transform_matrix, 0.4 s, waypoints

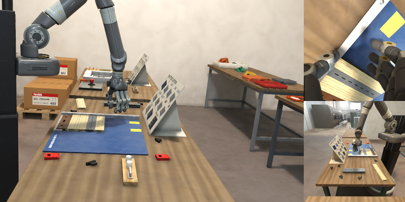R 473 -83 75, 0 0 -100, 27 -96 0, 63, tips 0 -44 176, 30 43 178, 0 42 178, -30 42 178. Base. Camera -182 -1709 541, 46 85 -23, 89 -46 9
matrix: 0.964 0.265 -0.002 0.473 0.265 -0.964 -0.002 -0.083 -0.002 0.001 -1.000 0.075; gripper: 0.063; thumb: 0.000 -0.044 0.176; index: 0.030 0.043 0.178; middle: 0.000 0.042 0.178; ring: -0.030 0.042 0.178
base: 0.000 0.000 0.000

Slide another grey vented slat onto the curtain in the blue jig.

matrix: 0.492 0.870 0.003 0.523 0.870 -0.492 0.004 0.006 0.005 0.001 -1.000 0.075; gripper: 0.064; thumb: 0.000 -0.045 0.176; middle: 0.000 0.043 0.178
